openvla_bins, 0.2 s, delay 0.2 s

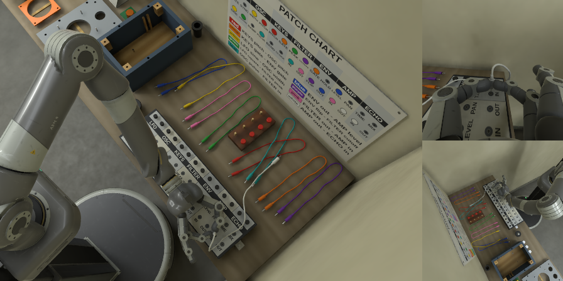R 6 277 1058, 64 77 -2, -75 63 -21, 3, tips 0 -16 159, 30 92 177, 0 10 161, -30 93 177. Base. Camera 1184, -2 -32 -95

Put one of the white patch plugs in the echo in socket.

129 131 132 128 128 128 0 128 128 128 128 129 128 128 128 128 128 128 128 128 128 128
